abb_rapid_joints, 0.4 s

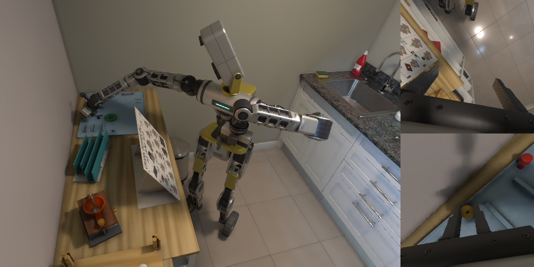R joints 45 84 -75 52 -112 41 65, 315 -812 38, 13 -60 -79, -98 -21 0, 25. L joints 131 45 -101 108 -57 98 -117, 365 172 343, 0 0 -100, 0 100 0, 110. Torso joints 479. Base. Camera 1064 370 1047, -68 -34 -66, -51 86 8
T_ROB_R: MoveAbsJ [45.4,84.3,-75.1,52.2,-112.3,41.0,65.4], vmax, fine, tool0;
T_ROB_R: g_MoveTo 24.6;
T_ROB_L: MoveAbsJ [131.3,44.7,-101.1,108.2,-56.8,98.4,-116.8], vmax, fine, tool0;
T_ROB_L: g_MoveTo 110.0;
Set_torso [479.1];
Set_base [0.0,0.0,0.0];

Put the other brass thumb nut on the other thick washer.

T_ROB_R: MoveAbsJ [50.6,92.6,-69.4,72.1,-120.4,56.0,73.3], vmax, fine, tool0;
T_ROB_R: g_MoveTo 21.4;
